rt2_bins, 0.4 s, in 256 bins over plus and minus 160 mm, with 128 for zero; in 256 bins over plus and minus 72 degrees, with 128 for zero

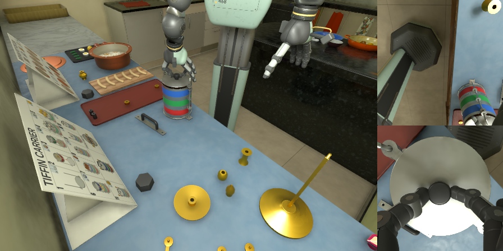R 413 -158 1061, -33 -12 -94, -33 94 0, 21, tips 0 -21 144, 23 78 145, 0 18 146, -23 78 145. L 449 244 1181, -1 0 -100, 83 -56 0, 126, tips 0 85 139, 23 -84 140, 0 -84 140, -23 -84 140. Base. Camera 1121 165 1456, -70 -26 -67, -36 93 2

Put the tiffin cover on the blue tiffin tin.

0 128 128 122 128 128 128 243 128 126 129 128 128 128 128 131 129 128 128 128 128 128 128 128 128 128 0 128 128 128 128 128 128 128 128 128 128 128 128 128 128 128
